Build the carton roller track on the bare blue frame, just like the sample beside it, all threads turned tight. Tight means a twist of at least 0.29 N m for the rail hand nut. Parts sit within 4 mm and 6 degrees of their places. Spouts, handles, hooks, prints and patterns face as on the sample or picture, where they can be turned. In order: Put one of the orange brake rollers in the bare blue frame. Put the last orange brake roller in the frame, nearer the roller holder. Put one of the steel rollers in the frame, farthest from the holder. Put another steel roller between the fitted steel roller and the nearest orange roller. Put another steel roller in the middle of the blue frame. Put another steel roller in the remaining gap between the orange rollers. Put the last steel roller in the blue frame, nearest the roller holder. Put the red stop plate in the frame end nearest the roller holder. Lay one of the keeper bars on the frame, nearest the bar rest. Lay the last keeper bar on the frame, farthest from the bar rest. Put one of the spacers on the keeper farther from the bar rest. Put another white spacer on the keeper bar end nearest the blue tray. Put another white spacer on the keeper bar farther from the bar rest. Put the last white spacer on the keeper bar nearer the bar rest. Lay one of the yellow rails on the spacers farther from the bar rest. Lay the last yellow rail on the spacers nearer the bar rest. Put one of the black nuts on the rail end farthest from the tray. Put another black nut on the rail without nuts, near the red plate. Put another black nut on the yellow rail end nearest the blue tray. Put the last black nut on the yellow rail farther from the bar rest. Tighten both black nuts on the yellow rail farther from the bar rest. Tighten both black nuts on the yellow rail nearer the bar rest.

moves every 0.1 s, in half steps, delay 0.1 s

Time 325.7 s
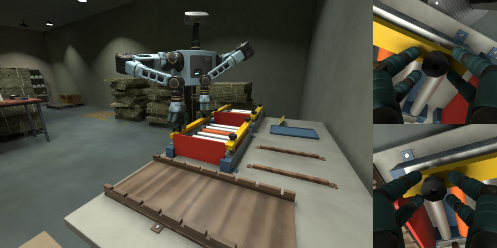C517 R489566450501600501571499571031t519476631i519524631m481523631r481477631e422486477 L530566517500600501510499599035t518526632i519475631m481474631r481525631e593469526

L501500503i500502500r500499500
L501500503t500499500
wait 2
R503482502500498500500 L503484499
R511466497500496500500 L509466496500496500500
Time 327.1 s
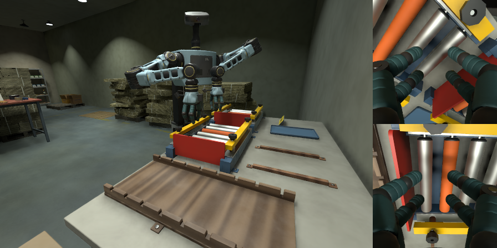C517 R511553437500600501541499591031t519476631i519524631m481523631r481477631e443508466 L551553504499600500475499597031t519524631i519477631m481476631r481524631e612462539

R601496447498452499500 L600498444498452499500
R600500444498452499500 L600500444500452500500
R601502442497452498500 L600502444500452500500
R601506442496452500500 L600506444501452498500
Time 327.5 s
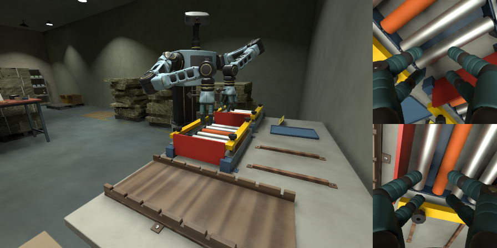C517 R525552429500600502518498598031t519476631i519524631m481523631r481477631e458511462 L566553496499600500452500588031t519524631i519477631m481476631r481524631e616463543

R599512446496452500500 L597512445499452497500
R592516449496454500500 L592518449499454497500
R575524459496462500500 L575526459498464499500
R554528470497474498500 L556530471498474499500
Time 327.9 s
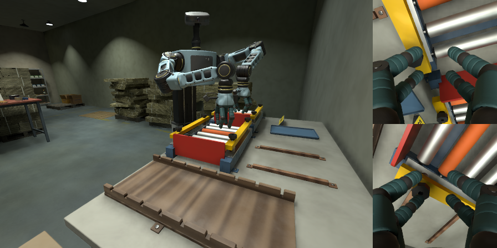C517 R544555418499600501488498599031t519476631i519524631m481523631r481477631e481507459 L584555485500600501428499569031t519524631i519477631m481476631r481524631e620468545

R529524483497484498500 L530522486
L512512496
L502502501498498499500
hold
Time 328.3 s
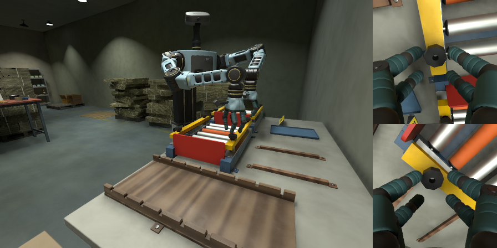C517 R549558415500600500479499598031t519476631i519524631m481523631r481477631e486507459 L590559482500600500422500563031t519524631i519477631m481476631r481524631e620470544

hold
hold
hold
hold
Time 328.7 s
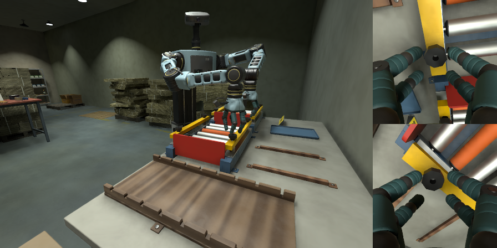C517 R549558415500600500478500598031t519476631i519524631m481523631r481477631e486507459 L590559482500600500422500562031t519524631i519477631m481476631r481524631e620470544

R499498502
hold
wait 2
R499512502500486500500 L498512503500484500500e494500494
R498524499500470500500 L498524503500468500500
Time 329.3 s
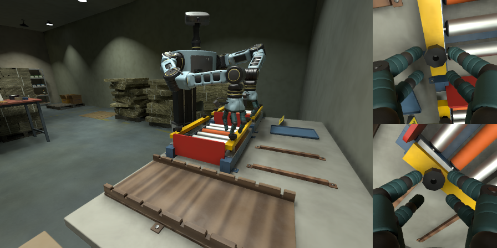C517 R549558414500600500478500598031t519476631i519524631m481523631r481477631e486507459 L590559482500600500422500562031t519524631i519477631m481476631r481524631e620470544

R498532499500458500500 L498532503500456500500
R497532501500448500500 L498534503500448500500
R499522502498424499500 L498524503500424500500
R500512504498396499500 L500512504500398500500
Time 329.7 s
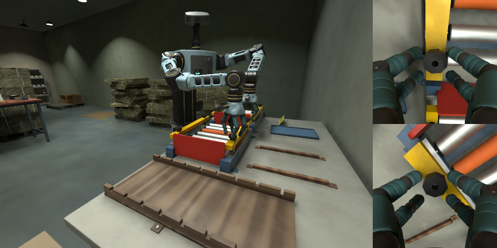C517 R549564414500600500455500589031t519476631i519524631m481523631r481477631e487507460 L589564482500600500408500540031t519524631i519477631m481476631r481524631e619471542

R500502504498376499500 L500502504500376500500e489490491
R498498503500368500500 L500498504500368500500
R498498503500364500500 L500498504500364500500
R499498502500364500500 L499498502500362500500e497498498
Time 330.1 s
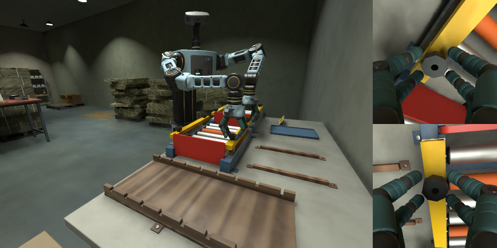C517 R549565414500600500408500540031t519476631i519524631m481523631r481477631e486506459 L589565482500600500404500473031t519524631i519477631m481476631r481524631e617469541

R499498502500364500500 L499500502500362500500
R498498503500364500500 L501500503500362500500
R500496504498364499500 L501500503500364500500e500504500
R500498504498362499500 L501498503500364500500
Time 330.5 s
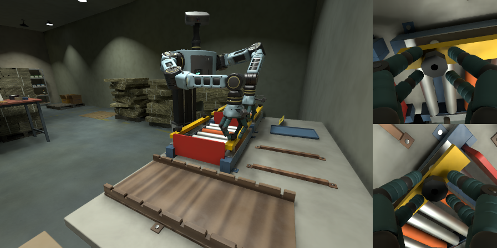C517 R549565414500600500407500463031t519476631i519524631m481523631r481477631e486504458 L589565482500600500452500412031t519524631i519477631m481476631r481524631e617468541

R500498504500362500500 L498498503500364500500e499506497
R499498502500364500500 L500498504500362500500
R499498502500364500500 L498500503500362500500e503510499
R501498503500364500500 L501500503500362500500
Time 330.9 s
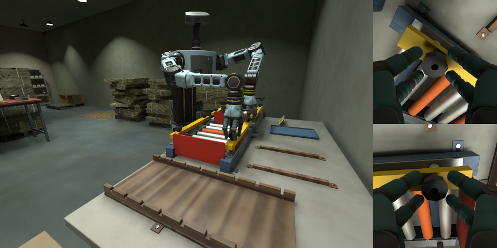C517 R549565414500600500461500408031t519476631i519524631m481523631r481477631e485502457 L589565482500600500529500404031t519524631i519477631m481476631r481524631e617468541

R498498503500364500500 L501500503500362500500
R500498504500364500500 L501498503500362500500e502506501
R498498503500364500500 L499498502500364500500
R502498504500368500500 L498498503499364502500
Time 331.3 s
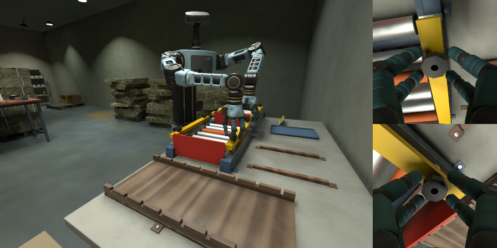C517 R549565414500600500537500407031t519476631i519524631m481523631r481477631e485501457 L589565482500600500588500453031t519524631i519477631m481476631r481524631e617469541

R501498506500396500500e511458490 L501498503499364502500
R500498504500438500500e513434487 L500500504500362500500
R494496501 L501498503500362500500
Rt500506500i500494500m500494500r500506500 L499498502500368500500t500493500i500506500m500506500r500494500
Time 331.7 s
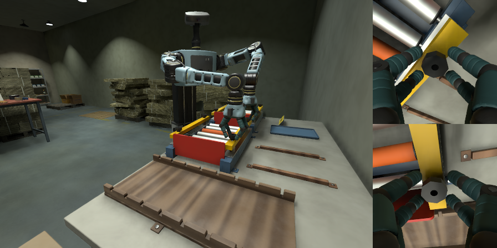C517 R549565414500600500580500441031t519476631i519524631m481523631r481477631e486493455 L589565482500600500595500530031t519524631i519477631m481476631r481524631e615466540

R496498502500498500500t500504500i500497500m500498500r500502500 L499498502500396500500t500494500i500504500m500505500r500495500
Rt500506498i500490497m500490497r500510497 L499500502500432500500t500494498i500508498m500508498r500492498
R500498504t500505500i500495500m500495500r500505500 L501500503500464500500t500495500i500504500m500504500r500496500
Ri500496500 Lt500495500i500504500m500504500r500496500
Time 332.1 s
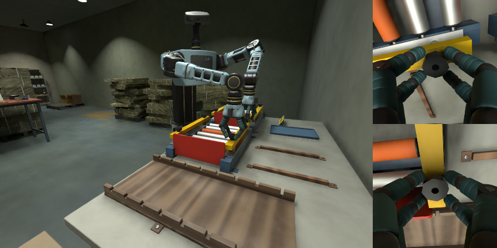C517 R549565414500600500581500442019t519482630i519518630m481517630r481483630e486492455 L589565482501600500565499576019t519517631i519483630m481482630r481518630e614465539

Rt500503501i500502501m500498501r500497501 L500498504i500500501m500503501r500502501
Rt500504500m500496500 Lt500496499i500498500m500504500
Rt500504498i500492497m500493497r500508497 Li500504499m500503499r500497499
Rt500509496i500483494m500485494r500517494 Lt500492497i500513496m500511496r500487496
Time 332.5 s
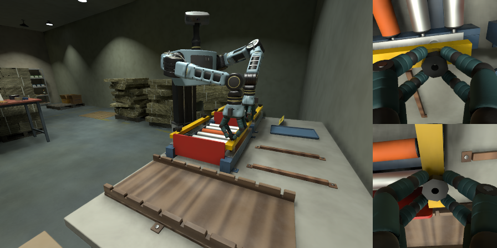C517 R549565414500600500581500442017t519485631i519518631m481515631r481482631e486492455 L589565482500600500561500579015t519514631i519483631m481484631r481518631e614465539

R500500504500508500500t500509496i500483494r500517494 L501500503500508500500i500512496m500510496
R500500504500522500500i500485494m500486494 L501502503500524500500i500511496m500510496r500488496
R500502504500552500500 L501502503500552500500t500492497i500513495m500512495r500487495
R500502504500590500500i500485494m500486494e509496501 L501502503500588500500t500491496i500515494m500514494r500484494
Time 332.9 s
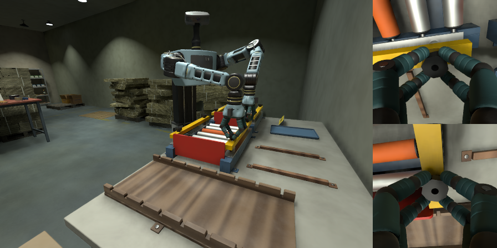C517 R549565414500600500577500436010t519488630i519514630m481513630r481486630e486493455 L589565482500600500567499574011t519512631i519485631m481486630r481515631e614465540

R500502504500620500500t499509496i500483492m500484492r500516493 L501502503500614500500t499490496i500517493m500516493r500482493
R500500504500636500500t499510495i500481491m500482491r500518492 L501502503499630502500t499489495i500519491m500518492r500480491
R500500504500642500500m500481491r500519491 L501502503500634500500t499488494i500521490m500519491r500479490
R498500503500644500500i500481491 L499502502500636500500
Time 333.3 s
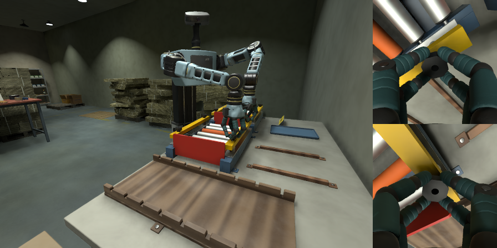C517 R549565414500600500521500402009t519489629i519514630m481512630r481487630e486492455 L589565482500600500598500520008t519510630i519486630m481488630r481515630e617469541

R498500503500644500500 L499502502498636499500
R498500503500642500500 L499500502500636500500m500519491r500479490
R498500503500642500500 L501500503500636500500
R498500503500642500500 L501500503500636500500
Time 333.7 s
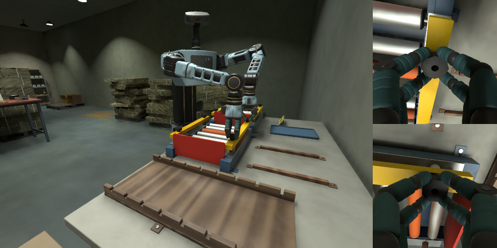C517 R549565414500600500451500413009t519488629i519514630m481512630r481487630e486492455 L589565482500600500589500454006t520510629i519487630m481488630r481513630e618471542

R498500503500644500500 L501500503498636499500
R500500504500644500500 L501500503498636499500e505512503
R500500504500644500500 L501500503498636499500
R500500504500644500500 L499500502500636500500
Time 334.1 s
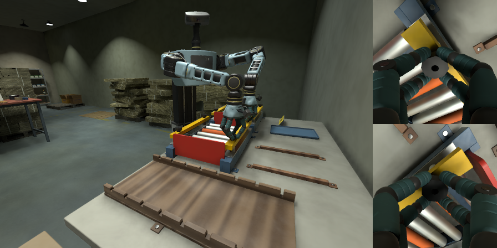C517 R549565414500600500401500486009t519488629i519514630m481512630r481487630e486492455 L589565482500600500520500402006t520510629i519487630m481489630r481513630e620474543

R500500504499642502500 L499500502500636500500
R498500503499642502500 L499500502500636500500
R498500503500642500500 L499500502498636499500
R498500503500644500500 L499500502498636499500e502508501
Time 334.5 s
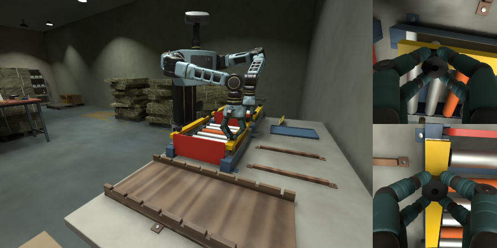C517 R549565414500600500422500563009t519488629i519514630m481512630r481487630e486492455 L589565482500600501445500416006t520510629i519487630m481489630r481513630e620476543

R498500503500644500500 L499500502498636499500
R498500503500644500500 L501500503500636500500
R500500504500644500500 L501500503500636500500
R500500504500642500500 L501500503500636500500
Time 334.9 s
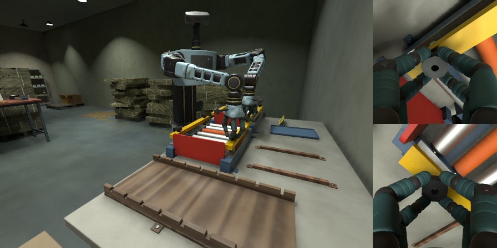C517 R549565414500600500494500600009t519488629i519513630m481512630r481487630e486493455 L589566482500600500402500479006t520510629i519487630m481489630r481513630e621477544

R498500503500642500500e506496501 L499500502500636500500
R498500503500642500500 L499500502500636500500
R498500503500644500500 L499500502500636500500e500508500
R498500503502644501500 L498500503500636500500
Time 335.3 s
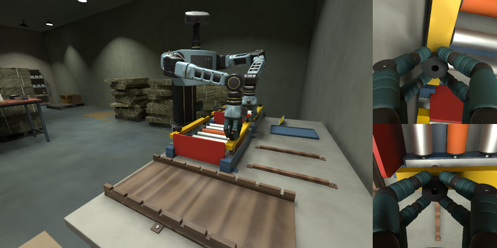C517 R549565414500600500569500573009t519488629i519513630m481512630r481487630e486492455 L589566482500600500416500554006t520510629i519487630m481489630r481513630e621479544

R498500503500644500500 L500500504500636500500
R500500504500644500500 L500500504500636500500
R500500504500624500500t500505498i500490496m500491496r500510496 L501500503500636500500e500506500
R498500503500590500500t500501500i500499500m500501500r500499500 L501500503500636500500
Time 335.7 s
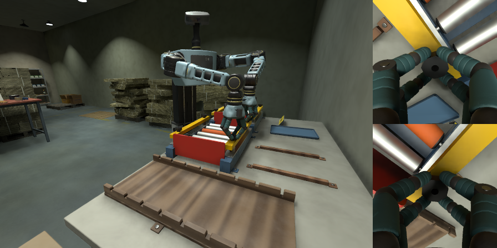C517 R549565414500600500600500499009t519488629i519513630m481512630r481487630e486492455 L589566482501600500479500598006t520510629i519487630m481489630r481513630e622480545

R498500503500552500500t500498500i500502500m500502500r500498500 L501500503500618500500t499491496i500517492m500515492r500483492
R498500503500524500500t500496500i500504500m500504500r500496500 L498500503500584500500t499500499i500506497m500505497r500493497e503522502
Rt500492500i500507500m500507500r500493500e503508502 L500500504500546500500t499510502i500494501m500493501r500506501e506538509
Rt500490501i500508501m500509501r500492501 Lt499513502i500490501m500488502r500510501
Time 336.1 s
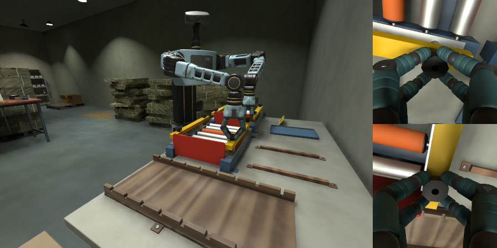C517 R549565414500600500595500468014t519486629i519516630m481515630r481484630e486492455 L589566482500600500536500593007t520510629i519487630m481488629r481514630e622480545

R500498504t500494501r500495501 L501500503500506500500t499513502i500489501m500487502r500510501
Ri500503501m500504501r500497501 Lt499509501i500490501m500488502r500509501
Lt500502500i500496500m500495500r500503500
Rt500499501 Li500499500m500500499
